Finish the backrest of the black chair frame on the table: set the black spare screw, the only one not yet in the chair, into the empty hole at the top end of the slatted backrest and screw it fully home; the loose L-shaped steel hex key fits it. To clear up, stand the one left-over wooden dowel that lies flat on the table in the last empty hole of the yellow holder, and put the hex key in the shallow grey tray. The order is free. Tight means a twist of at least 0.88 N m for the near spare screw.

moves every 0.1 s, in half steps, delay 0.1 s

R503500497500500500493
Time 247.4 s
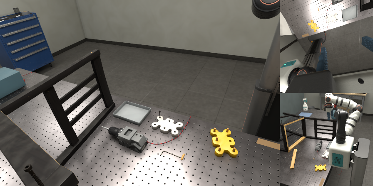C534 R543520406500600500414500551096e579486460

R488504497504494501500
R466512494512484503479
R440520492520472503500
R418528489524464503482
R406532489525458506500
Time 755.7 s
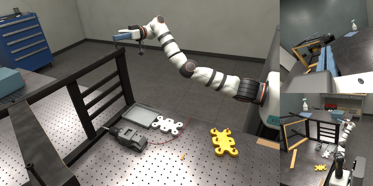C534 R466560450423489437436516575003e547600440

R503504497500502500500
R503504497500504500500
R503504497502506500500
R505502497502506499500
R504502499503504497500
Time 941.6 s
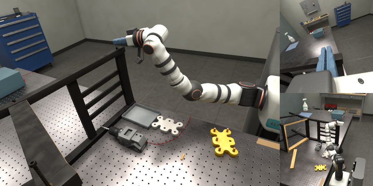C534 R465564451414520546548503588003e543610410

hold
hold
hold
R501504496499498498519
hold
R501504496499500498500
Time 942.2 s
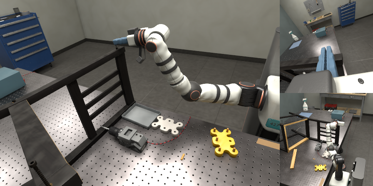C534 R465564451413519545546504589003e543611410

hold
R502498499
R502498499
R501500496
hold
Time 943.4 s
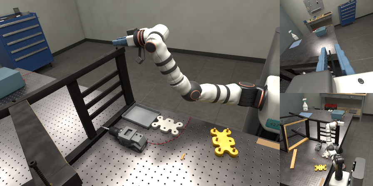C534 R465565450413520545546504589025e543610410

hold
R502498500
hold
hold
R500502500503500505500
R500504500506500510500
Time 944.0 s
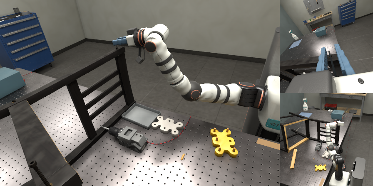C534 R465565450413520545546504589025e543612411

R500506502506500512500
R500504502506500512488
R501502502
R504500501501500502500
R506498501
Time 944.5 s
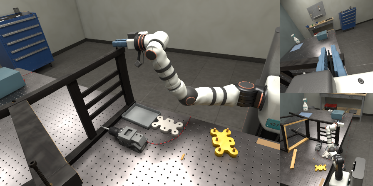C534 R464566451412511546546503589013e541620414

hold
hold
R502500500500500500487
hold
R502498499
hold
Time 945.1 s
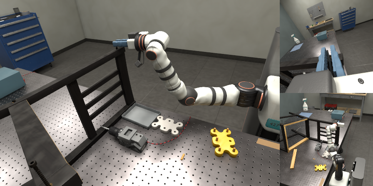C534 R464566451412510546546503589007e541620415

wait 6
R503498497
hold
hold
R501498496499500498500
R501500496496500493500
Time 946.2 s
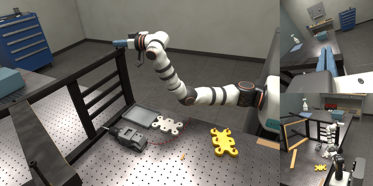C534 R464566451412511546546503589003e541620415

R500502498493500488500
R500500498493498486500
R501500496496498491500
hold
hold
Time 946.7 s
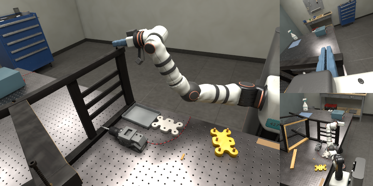C534 R464566451413521545546503589003e543612411

R501492496500498500500
R500488498498490501500
R497492495493456504500
R499496496488420507500
R503494497489406512500
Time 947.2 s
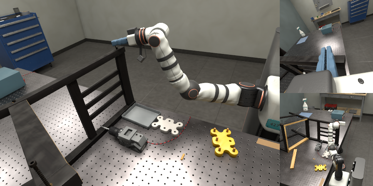C534 R463565450403520514516509598003e542611418

R509492496490406516500
R512494494490426518500
R511494496490450516500
R507496497491464514500
R505498497489468514500
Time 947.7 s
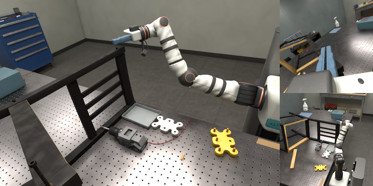C534 R464564449412504453454515588003e545605433

R504500501489470514500
R506500501491472514500
R506502499
R507504497500500502500
R504502493
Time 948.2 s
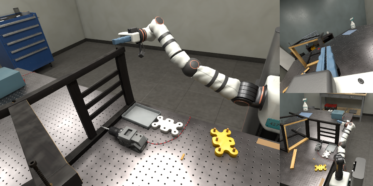C534 R465564450421493439439515577003e549601439

hold
R505500497
hold
hold
hold
hold
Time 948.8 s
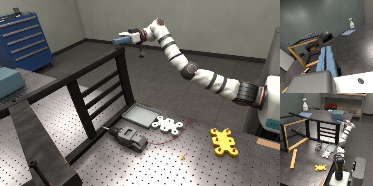C534 R465565450421493439439515577003e548602439

R502502499
hold
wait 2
R503504497500502500500
R503504495500504500500
R505502495502506500500
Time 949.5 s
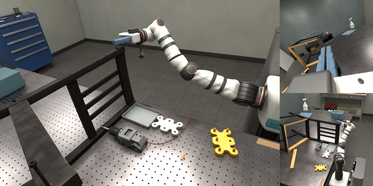C534 R465565450421493440439515578003e547604439

R507502497502504499500
R506502499503504497500
R504502499503504497500
R503504497503504495500
R503502497506504493500
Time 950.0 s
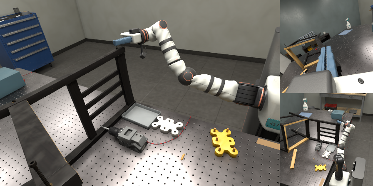C534 R465566450417496444444515581003e545609438

R503500497
R503500497500500498500
hold
hold
R503502497503500497500
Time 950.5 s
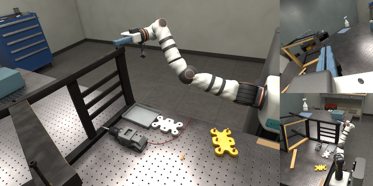C534 R465566450417499445445515582003e546606437

R501504494506502493500
R499506494507504489500
R499506494507506489500
R499506496509516490500
R499508498509528488500
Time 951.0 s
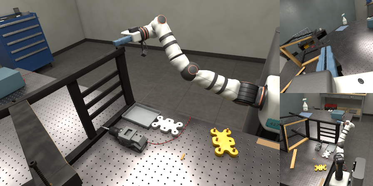C534 R465566450414507449450515585003e547602434

R496508499507542489500
R498506500506554491500
R498506500508560492500
R498506501508570492500
R497508503508580492500
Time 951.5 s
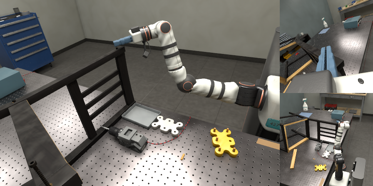C534 R464566450402517493495511599003e541614424

R497508503510586490500
R499508504510582490500
R500508502508570494500
R501508502508560494500
R502506500507550496500
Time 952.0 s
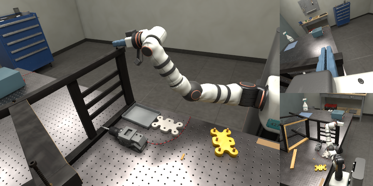C534 R464567452423521560562501579003e545607408

R500506498505528497500
R499506498500506498500
R499506498498486501500
R499506496497472503500
R499506496497466503500
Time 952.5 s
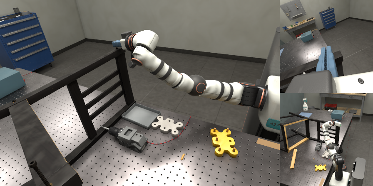C534 R464567452430522568570500571003e546604408

R499504496497470503500
R499504496498474501500
R499504494498478500500
hold
R501504496500496500500
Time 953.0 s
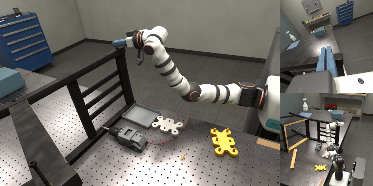C534 R464567451413520545547504588003e543612411

hold
hold
R501496496499498498500
R499492496498490500500
R497492495493456504500
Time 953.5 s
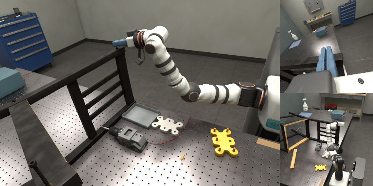C534 R464566451412521544545503589003e543611412

R497494493490420508500
R500494492489408512500
R506494493489408514500
R512492494490424516500
R512492494490450516500
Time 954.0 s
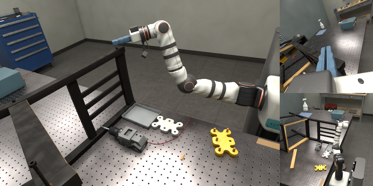C534 R463565450403515479481513597003e543609427

R507496496491466514500
R505500497491470514500
R504500501489470514500
R503500503489472512500
R506498499493478511500
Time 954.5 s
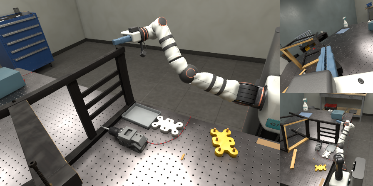C534 R464565450419496442442516580003e549600439

R507502497497494505500
R505504495
R504504493502502500500
hold
hold
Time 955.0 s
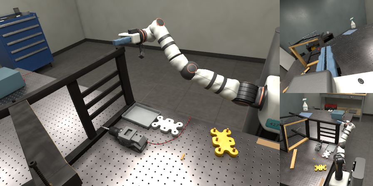C534 R465565449422492438437515576003e548602439

R503500497
hold
hold
R502502499500502498500
R502504499500504498500
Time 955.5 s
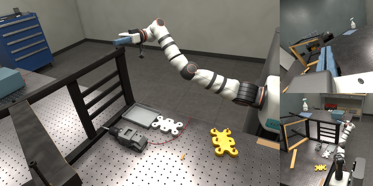C534 R465565450422492438437515576003e548602439

R503504497502506500500
R505502497502506499500
R504502499503504497500
R504502499503504497500
R503504497503504495500
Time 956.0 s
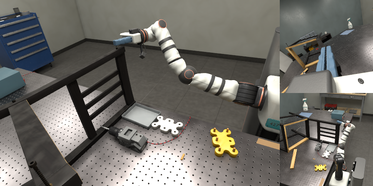C534 R465565450419494441441515579003e546607438

R503504497506504493500
hold
hold
hold
R503502497503500497500
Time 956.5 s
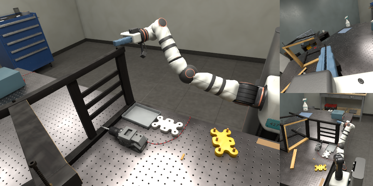C534 R465566450418499443444515581003e546605437

R501504496506502491500
R501506494507504489500
R501506496507506489500
R499508496509516488500
R499508498509528488500
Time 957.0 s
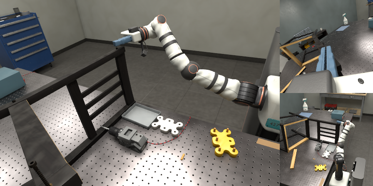C534 R465566449416506446447515584003e548600435

R498508500507542489500
R498508500508552492500
R500508500508558492500
R498508500509568490500
R498508501510580490500
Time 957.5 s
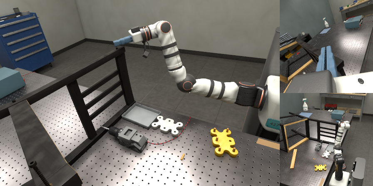C534 R464566450402516491492512599003e541615425

R499510504510586490500
R499510504509584490500
R499508504508574492500
R501508502508562492500
R502508500506552493500
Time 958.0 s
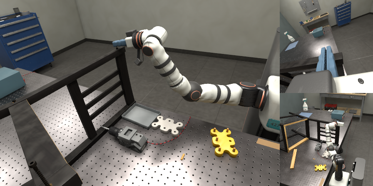C534 R465567451419521555557502582003e543610410

R500506498505530497500
R500506498502506499500
R499508498498486501500
R499506496497472503500
R499506496497466503500
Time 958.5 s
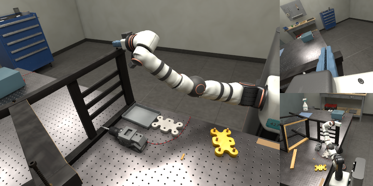C534 R465567452428521566567500574003e544608408

R499506496498470501500
R499506496498474500500
R499506496498480500500
R501504496498490500500
R501504496499496498500
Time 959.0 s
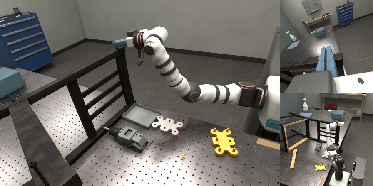C534 R464567451413520545547503588003e542613411

hold
hold
R501498496498498500500
R499492496498490500500
R497492495493456503500
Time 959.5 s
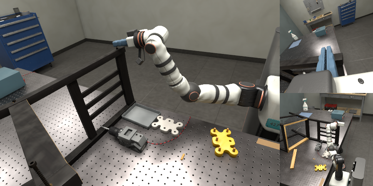C534 R464566451413521544546504589003e543612411

R498494491490420508500
R500494492489408512500
R506494493491408514500
R510492494490424518500
R511492496488450518500
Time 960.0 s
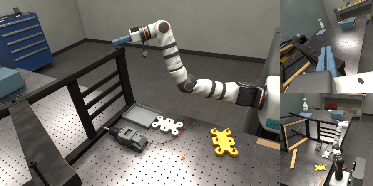C534 R464565450405513472474513596003e544608430

R507496497491466514500
R505498497491470514500
R504498499489470514500
R503500503489470512500
R506500499493478511500
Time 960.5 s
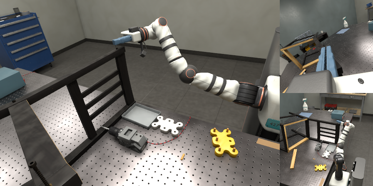C534 R464565449417498444444516582003e547603437

R507502496499496504500
R503506495
R504504493
R505500497500500502500
hold
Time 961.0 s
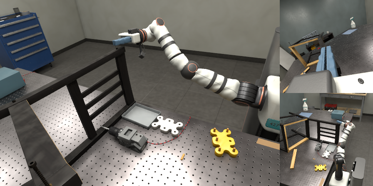C534 R465565449422493438437515576003e548602439

hold
hold
R503502497500502500500
R503504497500504500500
R502504499502506499500
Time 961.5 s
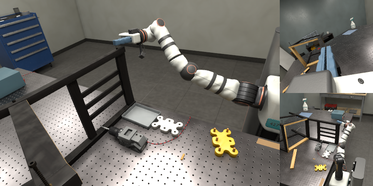C534 R465565449421492439438515577003e546606439

R504502499
R506502499503504497500
R504504499503504497500
R503504497503504495500
R501506496506504493500
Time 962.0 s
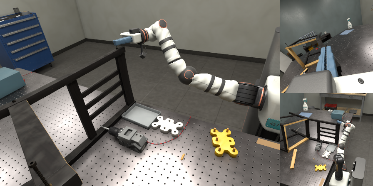C534 R465565450419495442442515580003e546608438

R503506497506502493500
hold
hold
hold
R500500498500498498500
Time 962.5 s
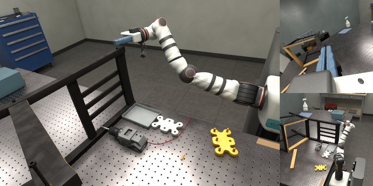C534 R465565450418498443444515581003e546605437

R500496498498494500500
R500494498495488505500
R501494496492486508500
R502500499494494507500
R505504497
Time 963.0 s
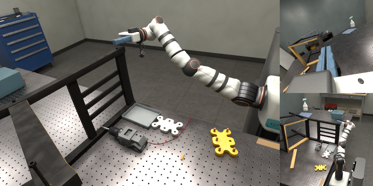C534 R465564450423493437436516575003e550599440

R505504495502502500500
R505500495
hold
R503500497
hold
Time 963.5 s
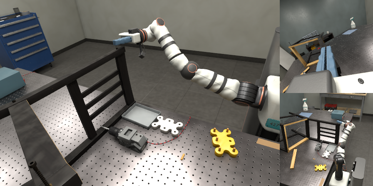C534 R465565450422493438437515576003e548602439

hold
R502502499500502500500
R502504499500504500500
R503504497500506500500
R505504497502506499500
R504504499503504497500
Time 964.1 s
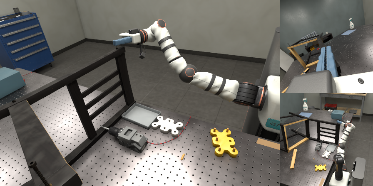C534 R465565450420492440440515578003e546607439

R504504499503504497500
R503504497506504493500
R501506496506502491500
R503502497
hold
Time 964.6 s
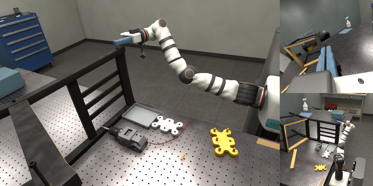C534 R465566450418499443443515581003e546605437

hold
R501502496503502495500
R501504496506504491500
R499506494506504491500
R499508496507506489500
